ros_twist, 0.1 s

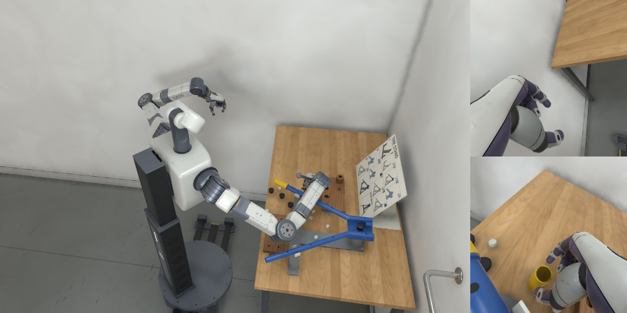R 573 -265 876, -18 18 -97, 70 71 0, 27, tips 15 18 124, 15 76 125, 7 43 74, -10 40 66, -21 39 59. L 441 320 1083, 0 0 -100, -99 15 0, 26, tips 15 -18 125, 15 -75 125, 6 -43 74, -10 -40 66, -21 -39 59. Base. Camera -468 -1176 2425, 40 59 -70, 81 -58 -3

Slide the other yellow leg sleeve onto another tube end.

right_twist: {linear: {x: -0.003, y: 0.002, z: -0.028}, angular: {x: 0.00, y: 0.00, z: 0.00}}
right_gripper: {position: 0.027}
right_thumb: {thumb_x: 0.000, thumb_y: 0.000, thumb_z: 0.000}
right_index: {index_x: 0.000, index_y: 0.000, index_z: 0.000}
right_middle: {middle_x: 0.000, middle_y: 0.000, middle_z: 0.000}
right_ring: {ring_x: 0.000, ring_y: 0.000, ring_z: 0.000}
right_little: {little_x: 0.000, little_y: 0.000, little_z: 0.000}
left_twist: {linear: {x: 0.000, y: 0.000, z: 0.000}, angular: {x: 0.00, y: 0.00, z: 0.00}}
left_gripper: {position: 0.026}
left_thumb: {thumb_x: 0.000, thumb_y: 0.000, thumb_z: 0.000}
left_index: {index_x: 0.000, index_y: 0.000, index_z: 0.000}
left_middle: {middle_x: 0.000, middle_y: 0.000, middle_z: 0.000}
left_ring: {ring_x: 0.000, ring_y: 0.000, ring_z: 0.000}
left_little: {little_x: 0.000, little_y: 0.000, little_z: 0.000}
cmd_vel: {linear: {x: 0.000, y: 0.000}, angular: {z: 0.00}}
